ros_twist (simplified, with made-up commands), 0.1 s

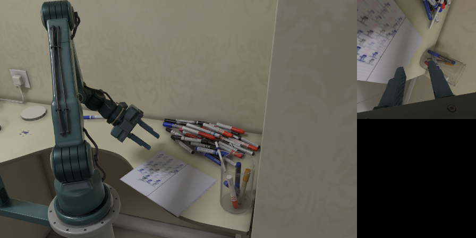R 332 -58 145, 7 -77 -63, 50 -52 69, 36. Camera -571 -440 880, 79 25 -56, 28 -96 -3

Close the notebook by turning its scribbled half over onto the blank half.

twist: {linear: {x: -0.016, y: 0.172, z: -0.059}, angular: {x: -0.09, y: -0.46, z: -0.52}}
gripper: {position: 0.040}
